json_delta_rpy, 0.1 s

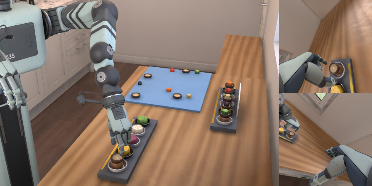R 511 -237 284, 0 0 -100, 100 0 0, 81, tips 13 -10 103, 18 89 104, 3 90 105, -11 90 102. L 636 -11 82, 0 -1 -100, -93 38 0, 32, tips 13 -9 105, 12 -70 106, 5 -36 62, -8 -34 55. Base. Camera 1221 -558 639, -61 66 -43, 74 67 0

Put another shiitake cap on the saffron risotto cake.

{"left": {"position": {"x": -12.4, "y": 17.2, "z": 2.2}, "grip": 0.45}}
